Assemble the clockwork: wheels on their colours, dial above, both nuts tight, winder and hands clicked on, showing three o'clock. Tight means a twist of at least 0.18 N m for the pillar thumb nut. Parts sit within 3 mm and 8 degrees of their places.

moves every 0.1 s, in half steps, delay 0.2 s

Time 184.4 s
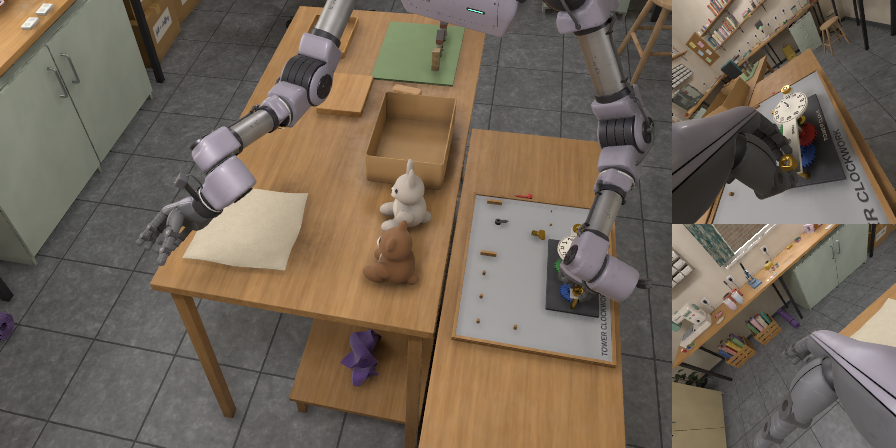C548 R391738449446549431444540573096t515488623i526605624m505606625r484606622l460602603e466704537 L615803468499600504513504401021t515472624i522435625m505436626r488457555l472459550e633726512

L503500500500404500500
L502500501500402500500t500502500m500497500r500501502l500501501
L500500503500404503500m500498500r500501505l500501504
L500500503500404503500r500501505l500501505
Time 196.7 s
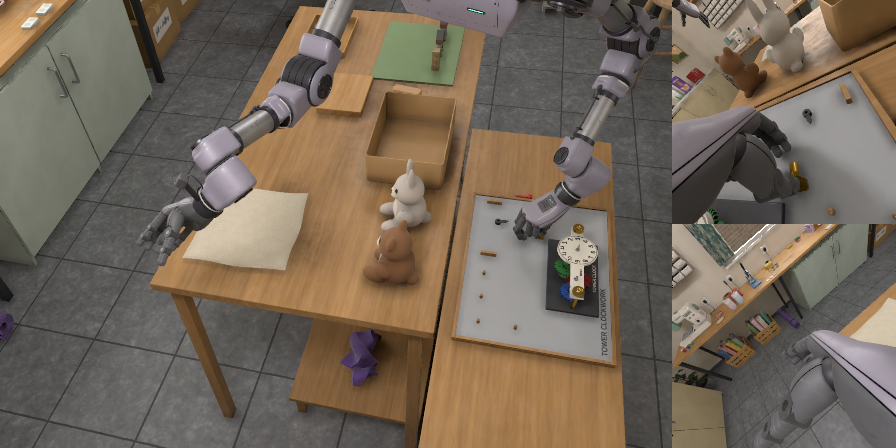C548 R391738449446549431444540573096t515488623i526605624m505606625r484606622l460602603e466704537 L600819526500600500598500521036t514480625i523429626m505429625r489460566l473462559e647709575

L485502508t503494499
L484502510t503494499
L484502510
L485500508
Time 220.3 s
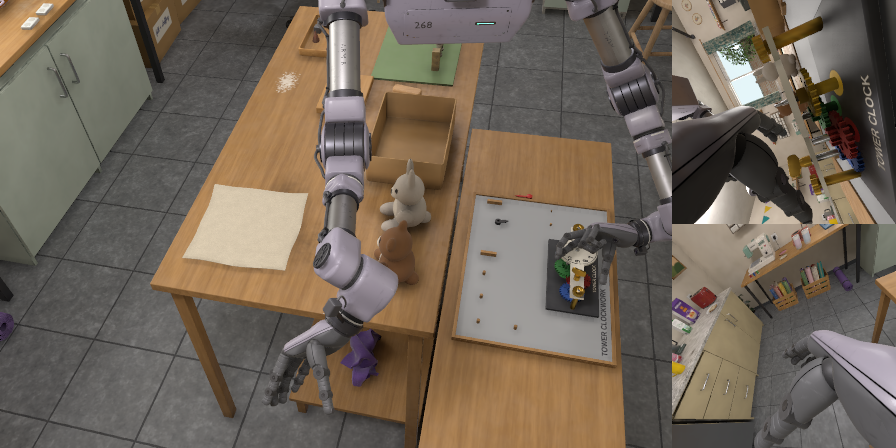C548 R468738368489549414415540534096t515488623i526605624m505606625r484606622l460602603e488704482 L618797481436521426577509436093t515507624i525401626m505398625r489460566l473462560e646725547

L501476498452526477500t500496500i500503500m500505500
L501478496450526475500t500497500i500503500m500505500
L501480496452526477500t500496500i500503500m500505500
L503482497450526478500i500503500m500505500
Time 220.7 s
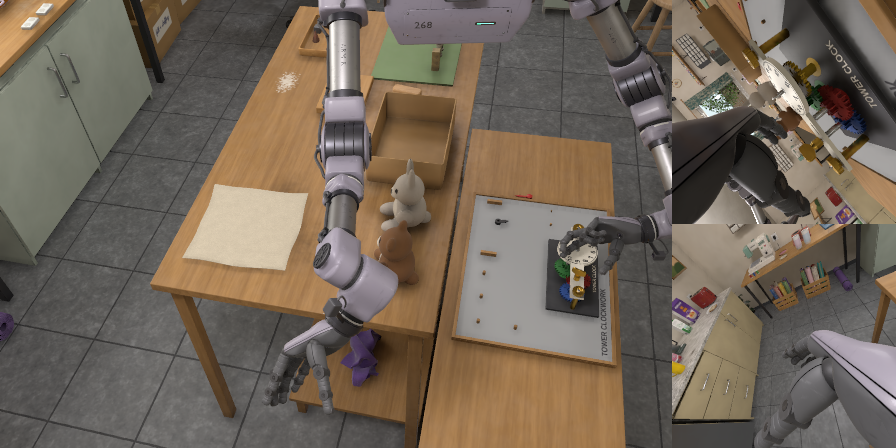C548 R468738368489549414415540534096t515488623i526605624m505606625r484606622l460602603e488704482 L618792480427510433564476427083t515503625i525404626m505404625r489460566l473462560e649723550

L502484494450526478500t499497500i500503500m500505500
L501486496452526479500t499497500m500505500
L501486496450526481500t500497500i500503500m500505500
L502486494450528481500t500497500m500505500
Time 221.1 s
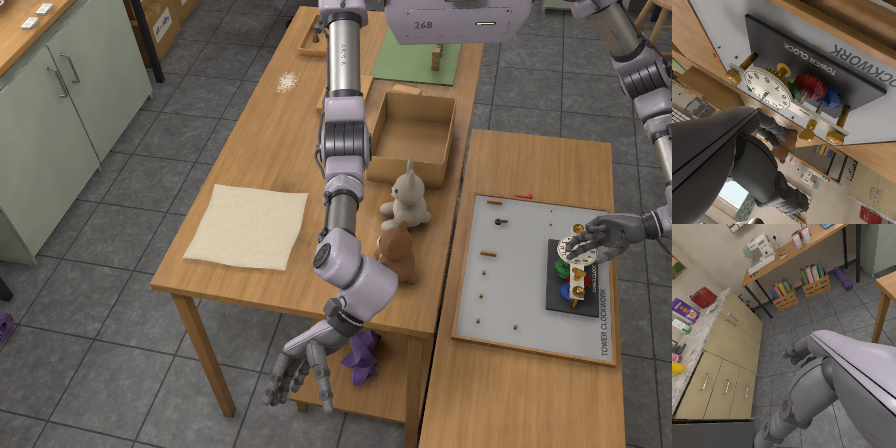C548 R468738368489549414415540534096t515488623i526605624m505606625r484606622l460602603e488704482 L618787480414501449539436434074t515498625i525408626m505411625r489460566l473462560e652720553

L502488494452528482500t500497500i500503500m500505500
L501488496452530482500t500497500m500505500
L501488496453530481500t500497500i500503500m500505500
L501488493453530481500t500497500m500505500
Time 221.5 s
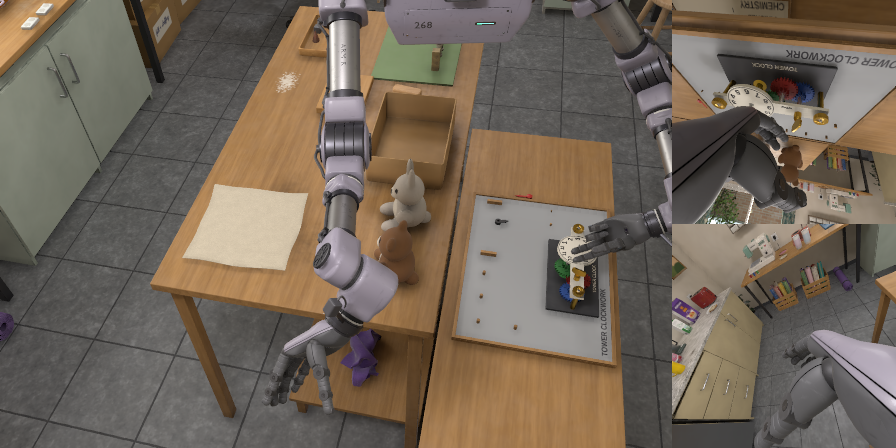C548 R468738368489549414415540534096t515488623i526605624m505606625r484606622l460602603e488704482 L618784480405498469516411456065t515495625i524412626m505417625r489460566l473462560e654719554

L499488492452532482500t500497500i500503500m500505500
L498490493452532485500t500497500i500503500m500505500
L500490494453534484500t500497500m500505500
L498490496455534485500t500497500i500503500m500505500
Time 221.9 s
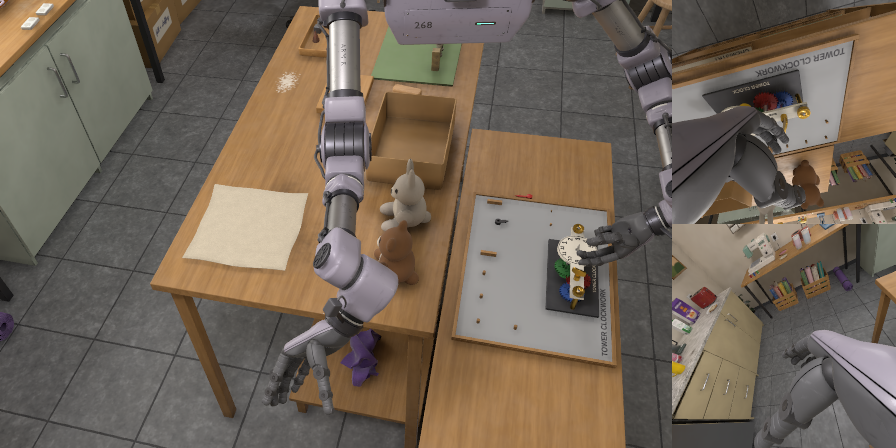C548 R468738368489549414415540534096t515488623i526605624m505606625r484606622l460602603e488704482 L618782479400505492496401489057t515491625i524415626m505423625r489460566l473462560e655717555

L498492493455534485500t500496500i500504500m500505500
L498492493456534483500t500496500m500505500
L497490495456536483500t500496500i500504500m500505500
L498492496456536483500t500496500i500505500m500505500
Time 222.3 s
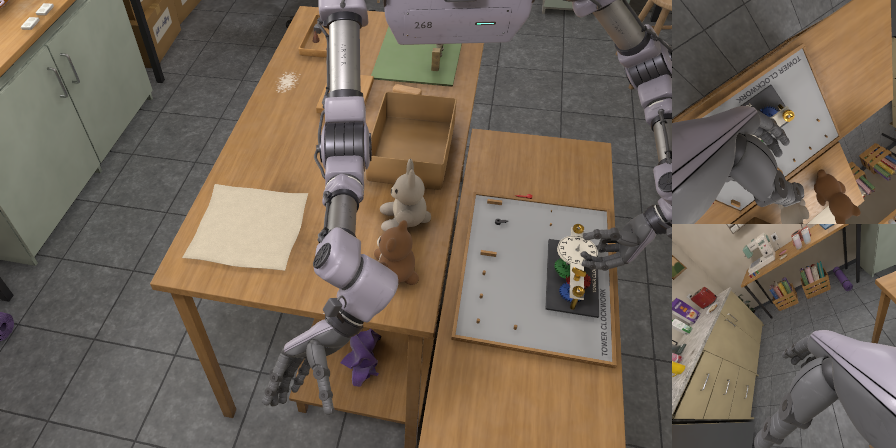C548 R468738368489549414415540534096t515488623i526605624m505606625r484606622l460602603e488704482 L618781479402516512486403521049t515488625i524419626m505429625r489460566l473462560e655717556

L497492497456536483500t500495500i499506500m500505500
L495492496456538483500t500495500i499506500m500505500
L495494496458538485500t500495500i499507500m500505500
L495494496459538483500t500495500i499507500m500505500
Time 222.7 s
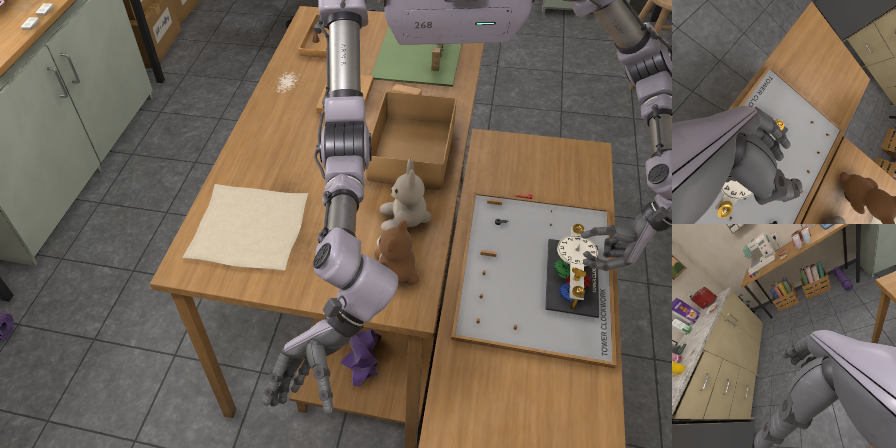C548 R468738368489549414415540534096t515488623i526605624m505606625r484606622l460602603e488704482 L618780479411536529485418555037t515482625i523425626m505435625r489460566l473462560e656717558

L494494498459538483500t500494500i499507500m500505500
L494496498458540482500t500494500i499507500m500505500
L494498500459540480500t500494500i499507500m500506500
L494498500460538482500t500494500i499508500m500506500
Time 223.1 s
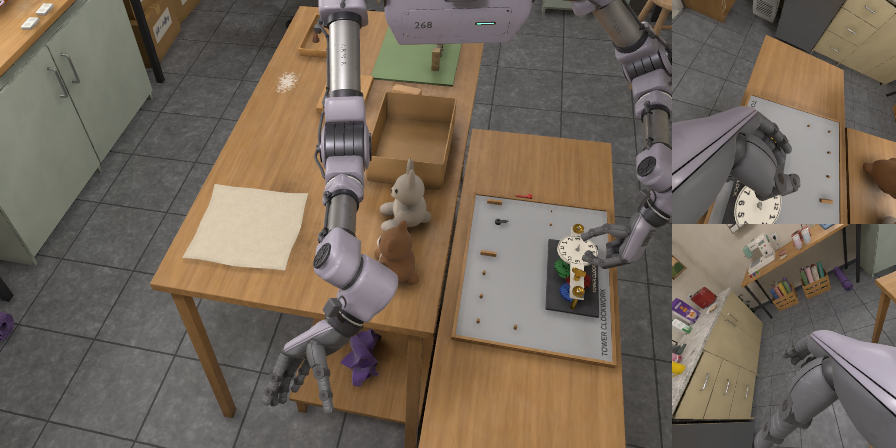C548 R468738368489549414415540534096t515488623i526605624m505606625r484606622l460602603e488704482 L617779478431561539497444583021t515475625i522435626m505442626r489460566l473462560e654717560

L493498499460538482500t500494499i499508499m500505499
L494500500462540480500t500494499i499508499
L493502502460540479500t500494500i499507500m500502500
L493506502461538477500
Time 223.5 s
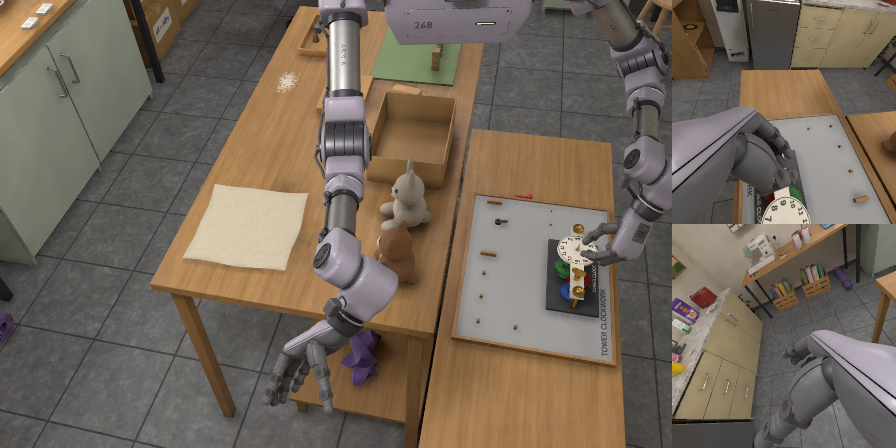C548 R468738368489549414415540534096t515488623i526605624m505606625r484606622l460602603e488704482 L617780478450579536514466593008t515469624i521443626m505448625r489460566l473462560e653718563

L495508503463538476500t500496500i500503499
L495510503463538476500t500494500i500502499
L495514503464538474500
L493520505468532475500t500495500
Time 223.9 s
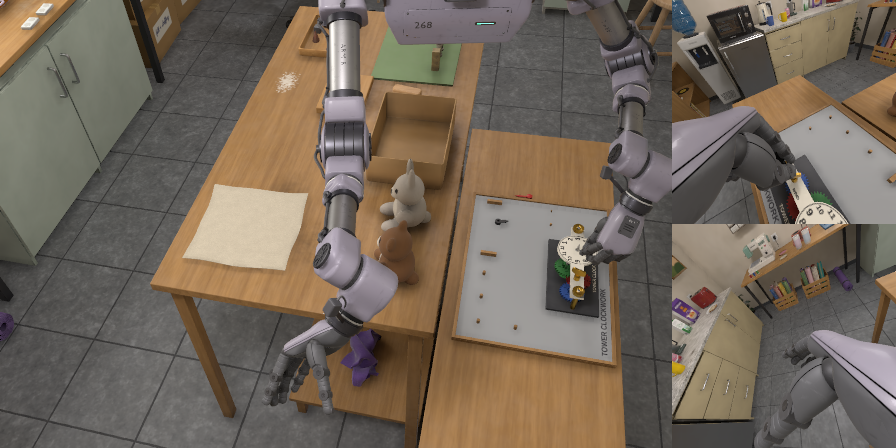C548 R468738368489549414415540534096t515488623i526605624m505606625r484606622l460602603e488704482 L617782478474594522538488592000t515463624i521450625m505450625r489460566l473462560e648720568

L495522503474526478500t500496498i500503499m500502499l500500499
L496526502480520483500t501492497i500505498m500503498r500500498l500500498
L497530500486514485500t500496498i500503499m500502499r500500497l500500497
L499528502r500500497
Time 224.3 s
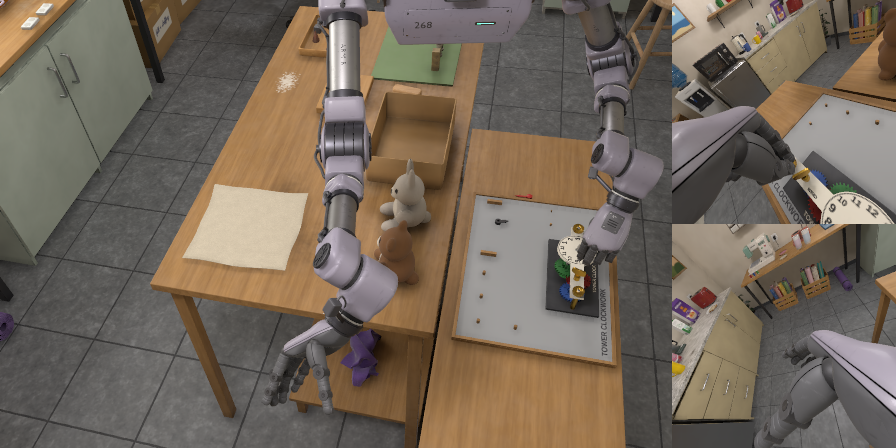C548 R468738368489549414415540534096t515488623i526605624m505606625r484606622l460602603e488704482 L616786478495600505557499582000t515460624i521449626m505450625r489460566l473462559e639724574

L499520502r500500497l500500498
L502512501500500500500r500499498l500499498
Lr500499498
L500500500
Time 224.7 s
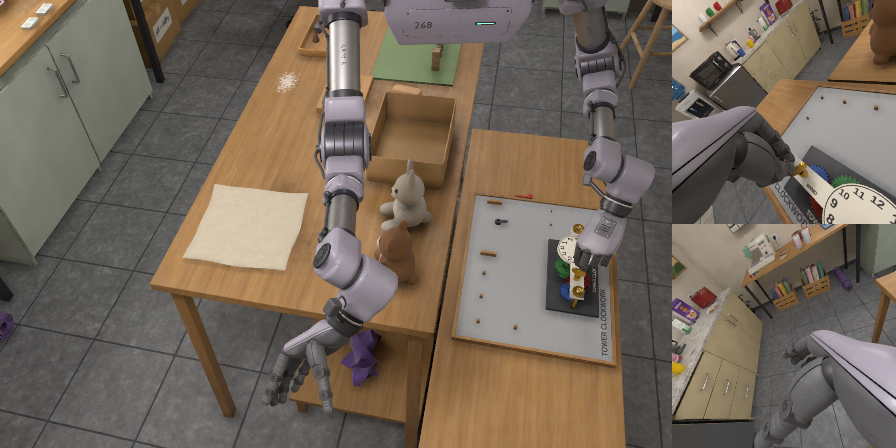C548 R468738368489549414415540534096t515488623i526605624m505606625r484606622l460602603e488704482 L616792478500600500560500580000t515459624i521449625m505451625r489460562l473462556e633726575

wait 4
L500502500
L500506500
L500510500
L500512500
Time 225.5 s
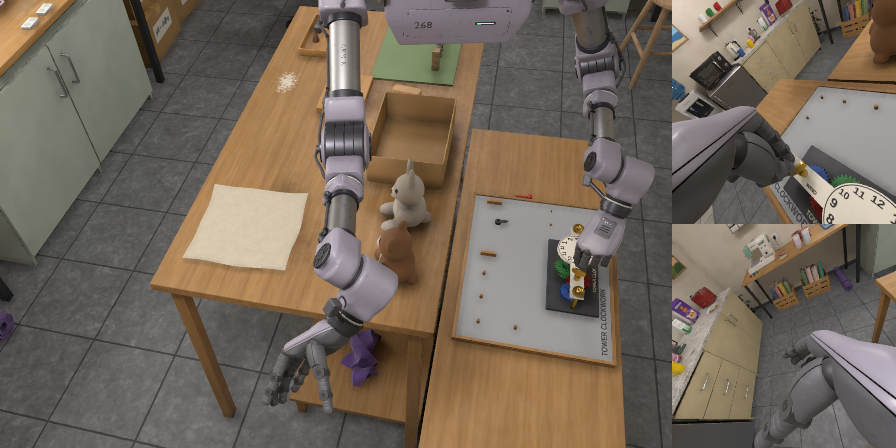C548 R468738368489549414415540534096t515488623i526605624m505606625r484606622l460602603e488704482 L616792478500600500560500580000t515459624i521449625m505451625r488459561l473461555e633727575

L500512500
L498512499
L500512500
L500512500
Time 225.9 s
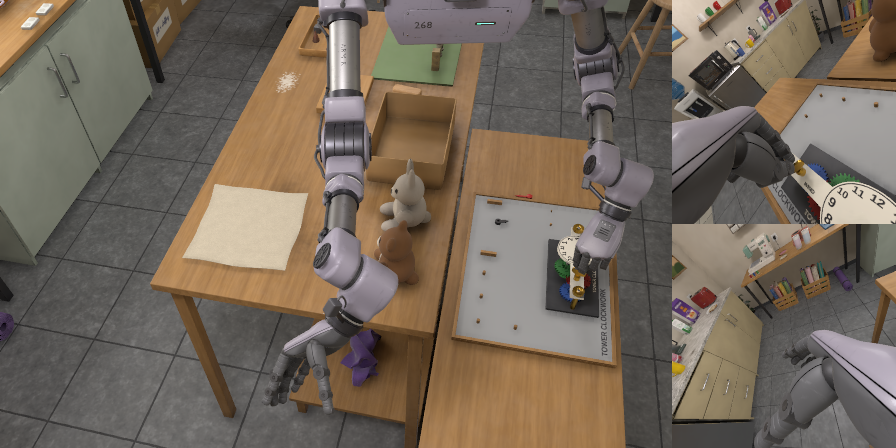C548 R468738368489549414415540534096t515488623i526605624m505606625r484606622l460602603e488704482 L616794478500600500560500580000t515459624i521449625m505451625r488459561l473461555e632727574

L500514503
L500516503t501494499i500503499
L500520506t501490497i500505498m500501500r500500499l500500499
L502522507t501488496i499506498m500502500r500499498l500499498
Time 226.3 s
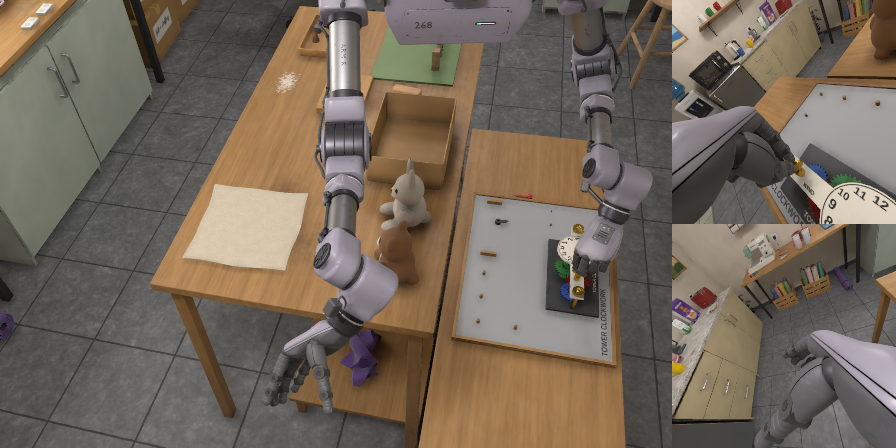C548 R468738367489549414415540534096t515488623i526605624m505606625r484606622l460602603e488704482 L616796477500600500560500580000t515460624i521449625m505453623r488459561l473461555e631728574

L501526508t501492497r500499497
L501530508t501494498m500502501r500500499
L501536508
L499500502500500500500
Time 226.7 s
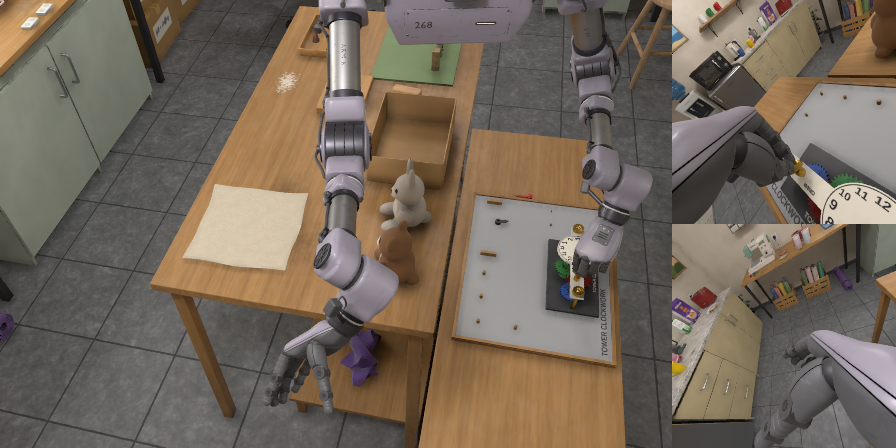C548 R469738367489549414415540534096t515488623i526605624m505606625r484606622l460602603e488704482 L616796477500600499560501580000t515459624i521450625m505454622r488458558l472460553e630728573

hold
L499504502t501492498i500503499m500499500r500500501l500501501
Lt501490497i500504498m500500499l500501500
Lt501489496r500499499l500500499
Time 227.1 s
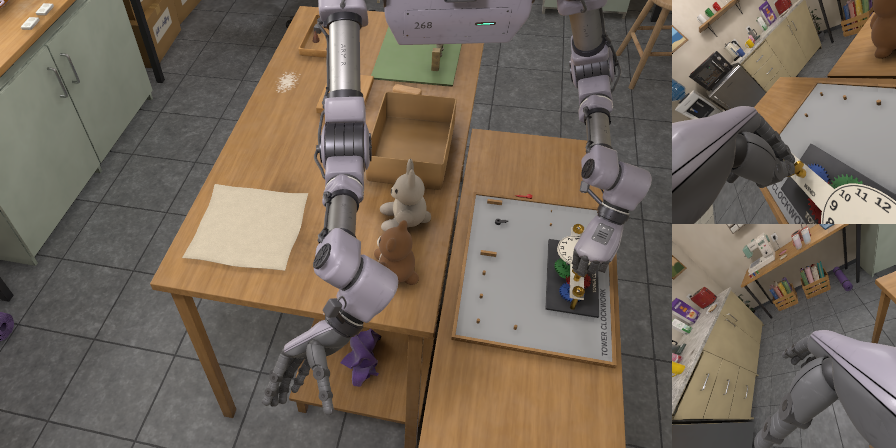C548 R468738368489549414415540534096t515488623i526605624m505606625r484606622l460602603e488704482 L616796477500600499560501580000t515460624i521450625m505454624r488459559l472460553e630728573

Lt501489496i500506498m500502499r500499498
L500502500
L500484500t501495498i500501499m500497501r500501501l500500501
L500468500500502500500t500506500i501491500m500488502r500501505l500501504
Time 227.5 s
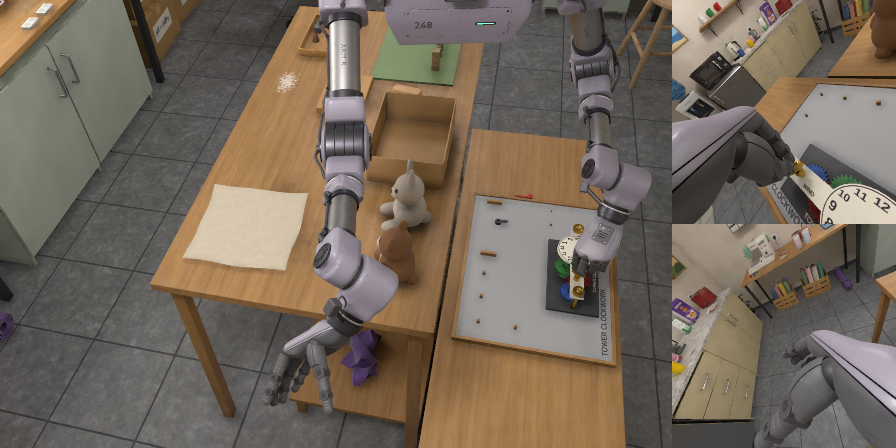C548 R468738368489549414415540534096t515488623i526605624m505606625r484606622l460602603e488704482 L616796477500600499560501580000t515459624i521449625m505453623r488458558l472461553e630728574

L501468508494514498500t500514501i501484501m500482502r500501505l500501505
L503478518488530492500t500514501i501486500m500485501r500501506l500501505
L504488530484542488500r500501504l500501504
L504496532481548486500r500501503
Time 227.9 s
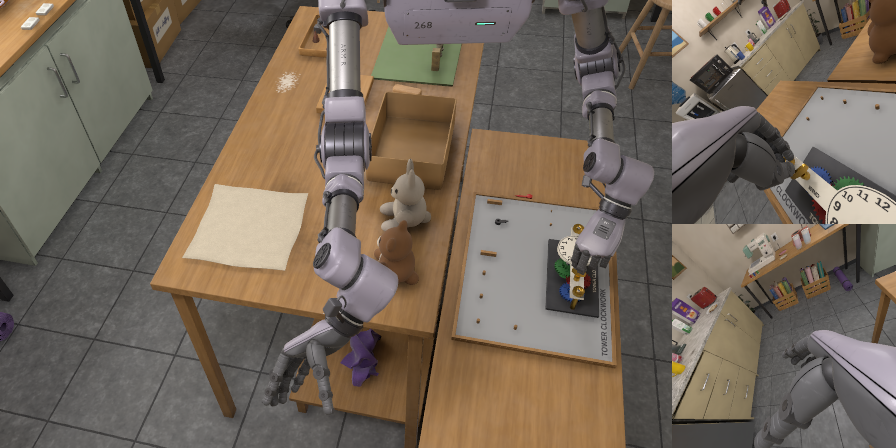C548 R468738368489549414415540534096t515488623i526605624m505606625r484606622l460602603e488704482 L616790478501600496566502575014t515467624i522438626m505438625r489459562l473462557e635725576

L504500532482550484500
L502502531483552483500
L502502531486552480500
L504504530489552480500
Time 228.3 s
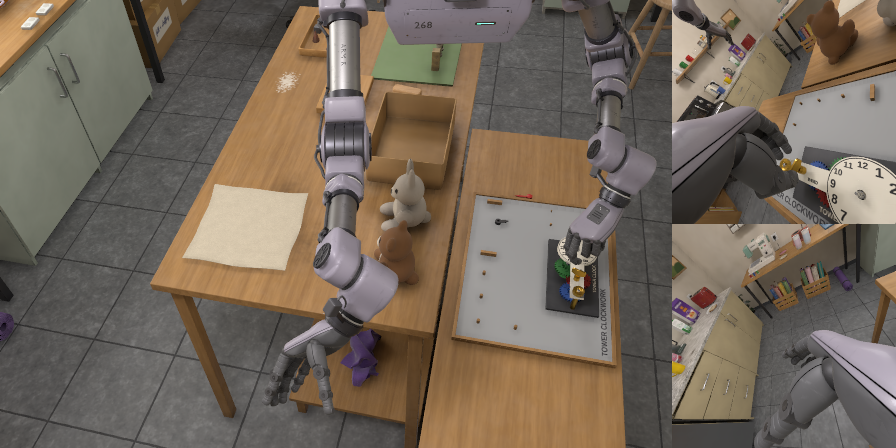C548 R468738368489549414415540534096t515488623i526605624m505606625r484606622l460602603e488704482 L617789484508598483586502552024t515473624i522433625m505434625r489460566l473463560e640721579

L504506530491552479500
L505504528494552476500
L504504530498552477500
L502506528504552480500
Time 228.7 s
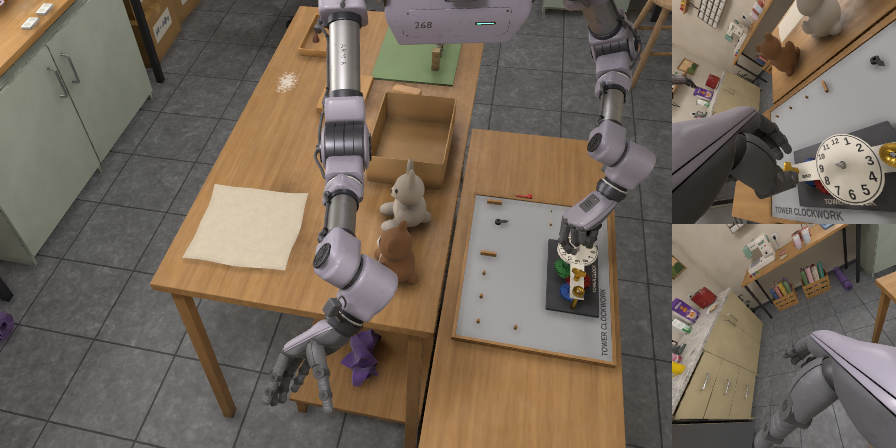C548 R468738368489549414415540534096t515488623i526605624m505606625r484606622l460602603e488704482 L617790490514594470598491515024t515473624i522433625m505433625r489460566l473463560e642718582

L506506526509548481500
L505508525509544484500
L505508525507538485500
L503508521506530490500
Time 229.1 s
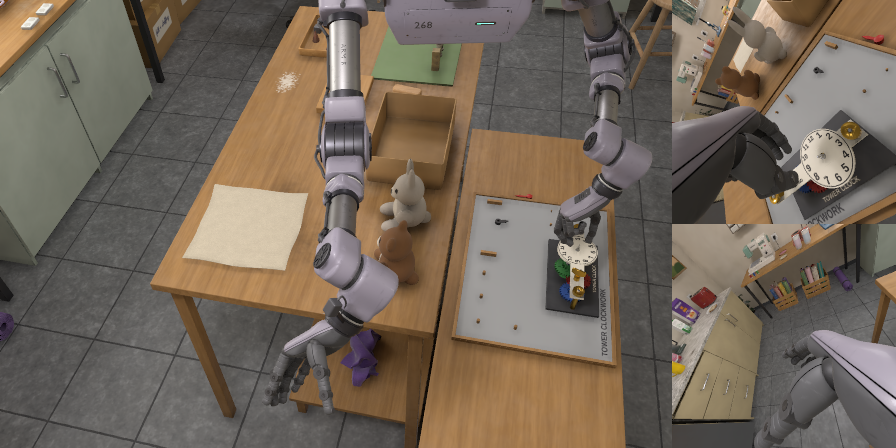C548 R468738368489549414415540534096t515488623i526605624m505606625r484606622l460602603e488704482 L618791496516593466594475477024t515473624i522433625m505433625r489460566l473463560e639721581

L503508515505520491500
L503506508502512494500
L500504503503506497500
hold
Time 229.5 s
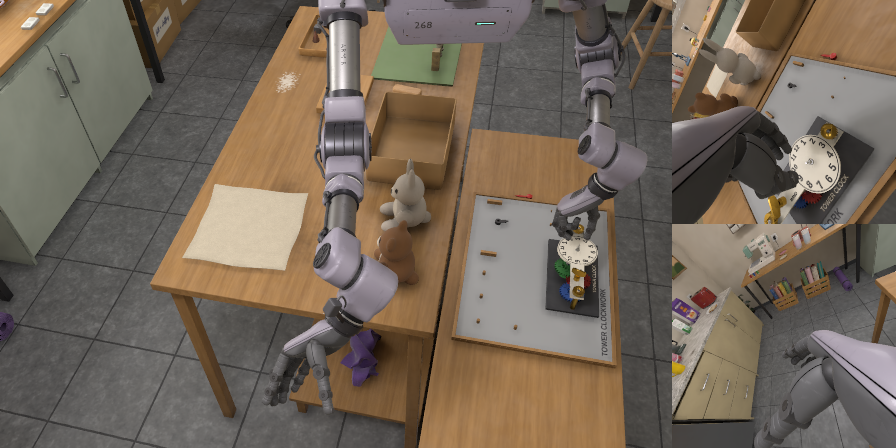C548 R468738368489549414415540534096t515488623i526605624m505606625r484606622l460602603e488704482 L619793500516593466584469455024t515473624i522433625m505433625r489460566l473463560e633724581

L500500500500500500500
hold
hold
hold
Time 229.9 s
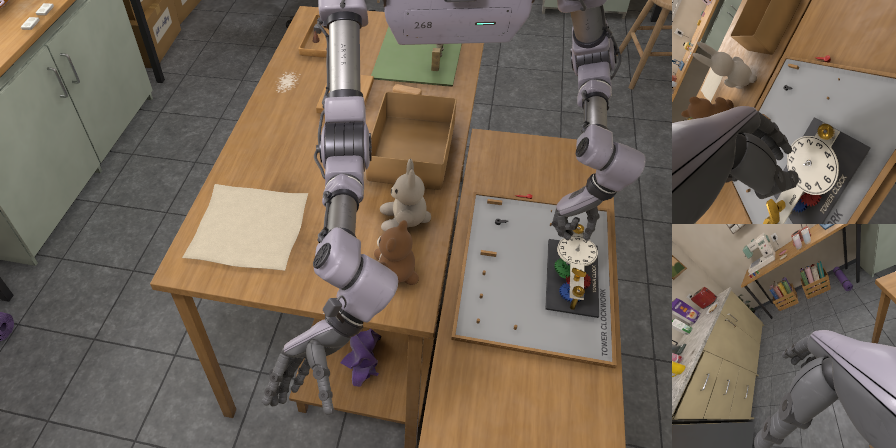C548 R468738368489549414415540534096t515488623i526605624m505606625r484606622l460602603e488704482 L619793501516593466582469452024t515473624i522433625m505433625r489460566l473463560e632725580

B495499494
B486498483
B475497470
B466496458
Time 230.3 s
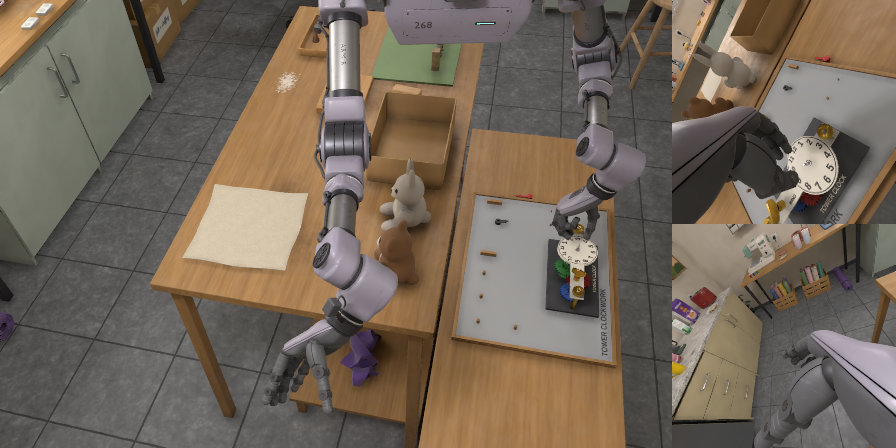C548 R467737368488549414415540535096t515488623i526605624m505606625r484606622l460602603e487704482 L619793500516593466582469452024t515473624i522433625m505433625r489460566l473463560e632724581

L499500502 B458495448
B450494438
B445494432
B441495428
